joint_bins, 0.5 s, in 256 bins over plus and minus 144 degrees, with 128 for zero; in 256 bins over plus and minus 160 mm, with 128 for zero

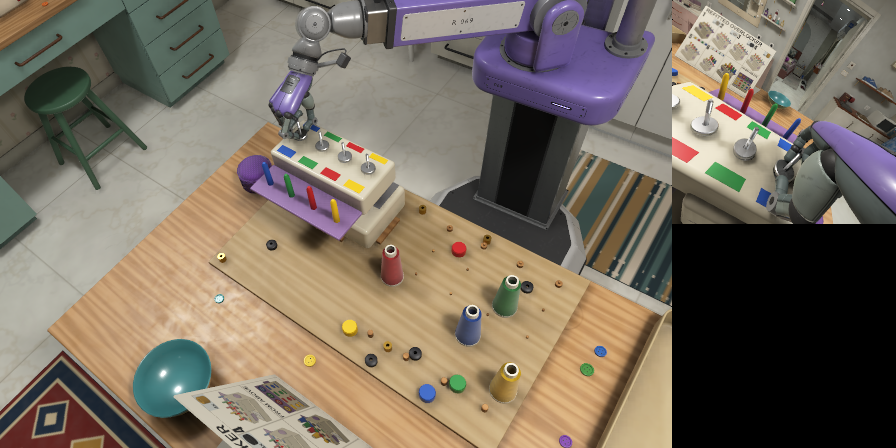R joints 45 97 24 34 -69 -41, 544 -323 204, 11 14 -98, 99 -10 9, 3, tips 17 30 104, 18 65 105, 7 32 70, -8 28 64, -16 31 56. Torso joints 693. Base. Camera 1132 288 1037, -42 -40 -81, -56 82 -11

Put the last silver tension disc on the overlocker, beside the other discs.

128 128 128 128 128 128 21 128 123 128 127 134 129 128 128 128 128 128 129 127 128 127 128 128 128 128
